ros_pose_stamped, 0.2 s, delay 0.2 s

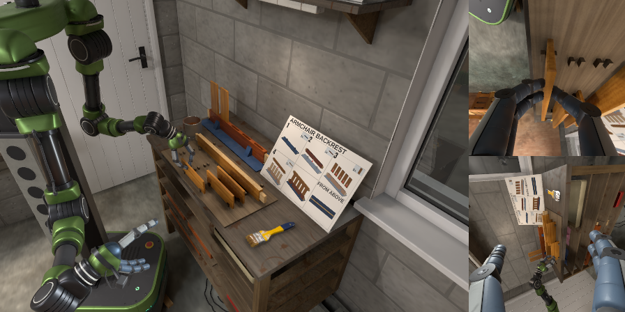R 403 -459 218, 65 67 -35, -29 -21 -93, 126, tips 0 -75 146, 12 74 147, -12 74 147. L 429 88 71, 31 -35 -88, 83 56 7, 4, tips 0 11 145, 12 -10 146, -12 -10 147. Base. Camera 640 -993 901, 0 81 -59, 100 0 0
right_pose: {position: {x: 0.4026, y: -0.4592, z: 0.2178}, orientation: {x: -0.753, y: 0.332, z: -0.195, w: 0.534}}
right_gripper: {position: 0.1261}
right_thumb: {thumb_x: 0.0000, thumb_y: -0.0749, thumb_z: 0.1456}
right_index: {index_x: 0.0115, index_y: 0.0737, index_z: 0.1467}
right_middle: {middle_x: -0.0115, middle_y: 0.0737, middle_z: 0.1467}
left_pose: {position: {x: 0.4285, y: 0.0881, z: 0.0706}, orientation: {x: 0.462, y: 0.853, z: -0.083, w: 0.229}}
left_gripper: {position: 0.0036}
left_thumb: {thumb_x: 0.0000, thumb_y: 0.0108, thumb_z: 0.1451}
left_index: {index_x: 0.0115, index_y: -0.0100, index_z: 0.1464}
left_middle: {middle_x: -0.0115, middle_y: -0.0097, middle_z: 0.1469}
base: {forward: 0.0000, left: 0.0000, turn_left: 0.000}

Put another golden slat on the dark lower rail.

right_pose: {position: {x: 0.4023, y: -0.4592, z: 0.2180}, orientation: {x: -0.752, y: 0.332, z: -0.195, w: 0.534}}
right_thumb: {thumb_x: 0.0000, thumb_y: -0.0748, thumb_z: 0.1456}
right_index: {index_x: 0.0115, index_y: 0.0736, index_z: 0.1468}
right_middle: {middle_x: -0.0115, middle_y: 0.0736, middle_z: 0.1468}
left_pose: {position: {x: 0.4293, y: 0.0882, z: 0.0831}, orientation: {x: 0.462, y: 0.853, z: -0.082, w: 0.229}}
left_gripper: {position: 0.0000}
left_thumb: {thumb_x: 0.0000, thumb_y: -0.0112, thumb_z: 0.1331}
left_index: {index_x: 0.0115, index_y: 0.0069, index_z: 0.1385}
left_middle: {middle_x: -0.0115, middle_y: 0.0092, middle_z: 0.1381}
